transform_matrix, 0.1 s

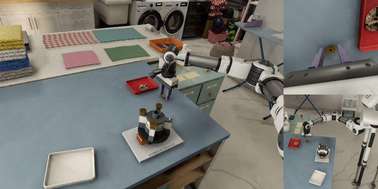R 801 -11 18, -1 -1 -100, 99 11 -1, 40. Base. Camera 189 476 582, 70 -40 -60, -45 -89 7
matrix: -0.107 0.994 -0.007 0.801 0.994 0.107 -0.009 -0.011 -0.008 -0.008 -1.000 0.018; gripper: 0.040
base: 0.000 0.000 0.000

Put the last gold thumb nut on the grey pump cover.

matrix: -0.107 0.994 -0.006 0.801 0.994 0.107 -0.009 -0.011 -0.008 -0.007 -1.000 0.013
